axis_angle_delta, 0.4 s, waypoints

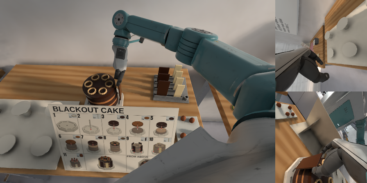R 495 -175 1051, 12 21 -97, -86 51 1, 33, tips 15 14 124, 15 79 125, 7 45 63. L 472 410 1052, -14 48 -87, -97 -26 1, 21, tips 15 -22 124, 16 -72 126, 6 -43 74. Base. Head -31 52. Camera 97 -38 1485, 53 -31 -79, -51 -86 0

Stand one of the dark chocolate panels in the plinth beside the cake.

right position: 0.2 0.3 -3.1; rotation: 0.03 -0.32 -0.95 0.2; gripper: 1.7; thumb: 0.2 1.7 -0.2; index: 0.2 -1.6 -0.3; middle: 0.0 0.0 0.0
left position: 0.0 0.0 0.0; gripper: 2.1; thumb: 0.0 0.0 0.0; index: 0.0 0.0 0.0; middle: 0.0 -0.1 0.0
base: 0.0 0.0 0.0
